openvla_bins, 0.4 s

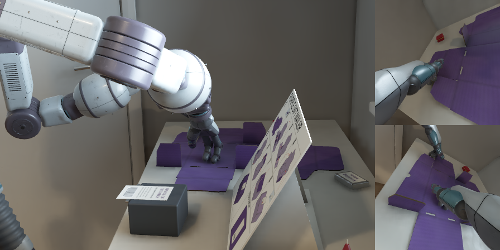R 44 118 1539, -2 99 12, 45 -10 89, 0, tips 83 118 98, 33 100 130, 7 104 135. L -17 35 1834, 1 97 25, -83 15 -54, 0, tips 83 -118 98, 33 -101 130, 7 -105 138. Base. Camera 543, -4 -96 -27

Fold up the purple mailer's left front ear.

128 128 128 128 128 128 0 128 128 128 128 128 128 128 128 128 129 135 130 128 128 128 0 128 128 128 128 128 128 128 128 128 128 128 128
